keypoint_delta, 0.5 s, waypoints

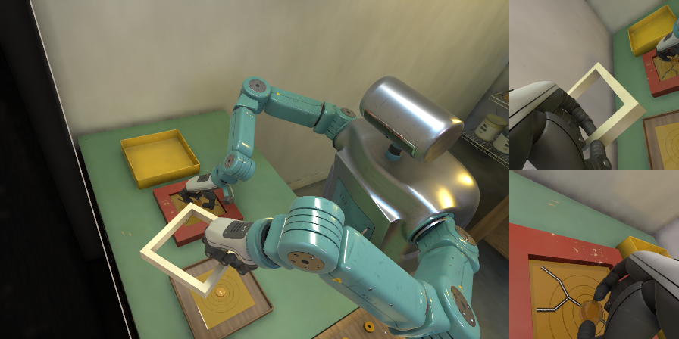R -53 763 626, 0 100 0, -97 0 25, 18, tips 17 23 106, 18 67 107, 6 44 75. L 30 480 274, -1 100 0, 86 0 -50, 0, tips 18 -35 106, 18 -58 109, 6 -35 74. Base. Camera 782, 11 68 73, 99 -16 0

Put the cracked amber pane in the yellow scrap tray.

R499502500497500501507500499t500504499i501493498m500500497 L501499500500500500500500500t502486491i504516489m500500500 B500500500
